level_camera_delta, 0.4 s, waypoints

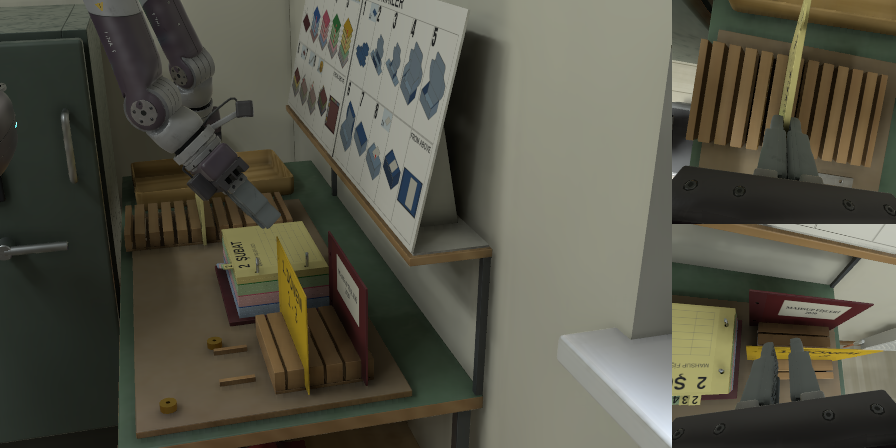R -107 418 1081, 66 75 -2, 35 -34 -87, 16. L -281 473 1511, -9 93 37, 97 1 23, 5. Base. Camera 1391, -1 37 93, 100 2 0

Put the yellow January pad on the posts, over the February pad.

R500500500 L501493500500500500495 B500500500
